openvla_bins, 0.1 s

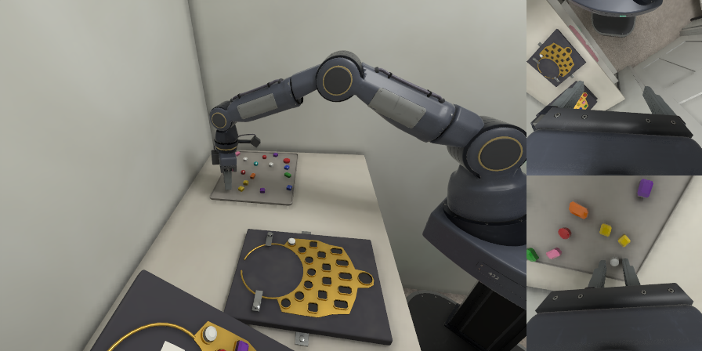R -114 22 840, -5 83 55, 21 55 -81, 29. L 362 -33 108, 5 82 57, 64 41 -65, 110. Base. Camera 518, -5 -82 -57

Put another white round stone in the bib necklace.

128 129 129 128 128 128 68 128 128 128 128 128 128 255 128 128 128
